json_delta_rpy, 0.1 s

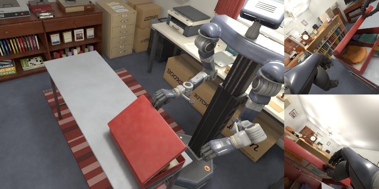R 456 -104 276, 78 -2 -63, 63 -2 78, 17, tips 15 31 124, 21 63 125, 4 63 125, -12 63 122, -28 65 109. L 410 274 277, 12 -6 -99, -89 43 -14, 45, tips 15 -17 124, 21 -77 125, 4 -77 125, -13 -77 122, -27 -79 109. Base. Camera 1062 479 1120, -47 -56 -68, -84 53 13

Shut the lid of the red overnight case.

{"right": {"position": {"x": -2.9, "y": 0.1, "z": -4.3}, "grip": 0.20, "thumb": {"thumb_x": -0.1, "thumb_y": -1.9, "thumb_z": 0.1}}}
